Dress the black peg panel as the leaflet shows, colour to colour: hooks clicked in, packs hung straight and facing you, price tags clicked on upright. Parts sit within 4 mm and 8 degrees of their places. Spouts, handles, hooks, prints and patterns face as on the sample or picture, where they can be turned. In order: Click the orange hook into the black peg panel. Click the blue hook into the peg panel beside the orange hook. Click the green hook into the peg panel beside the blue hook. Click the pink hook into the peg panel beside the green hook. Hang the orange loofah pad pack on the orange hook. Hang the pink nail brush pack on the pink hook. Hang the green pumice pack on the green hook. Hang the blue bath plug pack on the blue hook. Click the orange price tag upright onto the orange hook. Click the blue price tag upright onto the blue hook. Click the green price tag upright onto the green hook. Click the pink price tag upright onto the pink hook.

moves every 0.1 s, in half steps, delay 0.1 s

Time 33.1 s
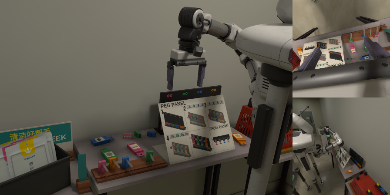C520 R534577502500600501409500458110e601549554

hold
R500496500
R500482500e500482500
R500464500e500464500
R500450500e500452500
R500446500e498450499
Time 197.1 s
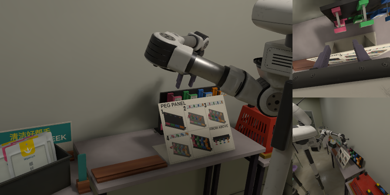C520 R545602581484594531590501543057e511543482

hold
hold
hold
hold
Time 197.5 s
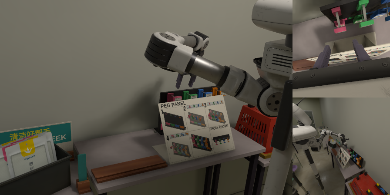C520 R545602581484594531590501543057e511543482

done
